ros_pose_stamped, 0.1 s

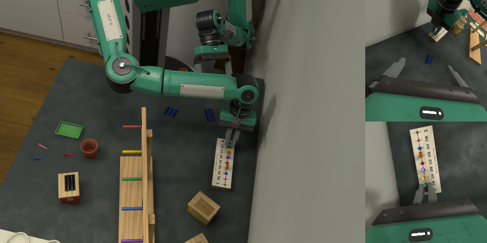R 677 13 43, 27 -18 -95, -50 -87 3, 11. L 454 50 91, 80 -12 -59, 3 -97 23, 110. Camera 1279 -522 1207, -51 29 -81, 37 92 10
right_pose: {position: {x: 0.6771, y: 0.0127, z: 0.0426}, orientation: {x: 0.953, y: -0.253, z: 0.155, w: 0.054}}
right_gripper: {position: 0.0109}
left_pose: {position: {x: 0.4542, y: 0.0499, z: 0.0907}, orientation: {x: 0.889, y: 0.063, z: 0.443, w: 0.097}}
left_gripper: {position: 0.1100}

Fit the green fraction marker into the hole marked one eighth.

right_pose: {position: {x: 0.6771, y: 0.0127, z: 0.0416}, orientation: {x: 0.954, y: -0.252, z: 0.151, w: 0.057}}
right_gripper: {position: 0.0259}
left_pose: {position: {x: 0.4543, y: 0.0501, z: 0.0906}, orientation: {x: 0.889, y: 0.063, z: 0.443, w: 0.097}}
